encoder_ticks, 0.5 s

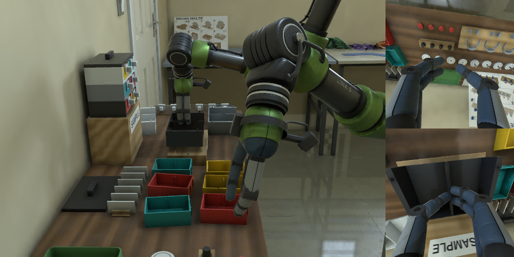R joints -1 14 90 -34 -103 -97, 549 -253 109, 0 11 -99, 0 99 11, 0, tips 0 -6 144, 12 8 146, -12 8 146. L joints 26 -5 130 -30 -93 -120, 413 424 218, 25 0 -97, -2 100 0, 22, tips 0 20 145, 12 -19 146, -12 -19 146. Torso joints 667. Base. Camera 446 982 542, 6 -94 -35, -100 -5 -3
2031,2206,3075,1656,880,950,0,0,-6,144,12,8,146,-12,8,146,2340,1988,3526,1704,984,687,22,0,20,145,12,-19,146,-12,-19,146,667,0,0,2048

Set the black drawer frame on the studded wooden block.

2040,2187,3068,1669,901,953,0,0,21,127,12,-15,132,-12,-15,132,2339,1988,3526,1704,984,687,22,0,20,145,12,-19,147,-12,-19,147,667,0,0,2048
